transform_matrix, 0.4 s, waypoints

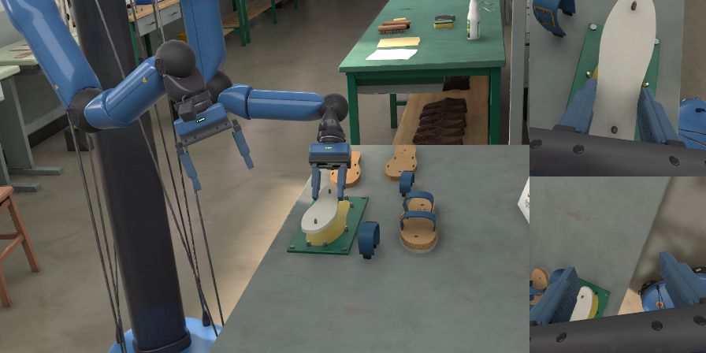R 594 21 274, 30 17 -94, -22 -94 -24, 94. L 417 337 81, 52 -43 -74, -64 -76 0, 49. Base. Camera 1748 -392 741, -85 37 -37, 43 90 -10
right matrix: 0.928 -0.224 0.298 0.594 -0.282 -0.945 0.168 0.021 0.244 -0.240 -0.940 0.274; gripper: 0.094
left matrix: 0.565 -0.644 0.516 0.417 -0.477 -0.765 -0.434 0.337 0.674 -0.001 -0.739 0.081; gripper: 0.049
base: 0.000 0.000 0.000

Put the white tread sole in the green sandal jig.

right matrix: 0.928 -0.224 0.298 0.593 -0.282 -0.945 0.167 0.021 0.244 -0.239 -0.940 0.274
left matrix: 0.561 -0.651 0.512 0.383 -0.481 -0.759 -0.438 0.371 0.674 0.000 -0.739 0.052; gripper: 0.039
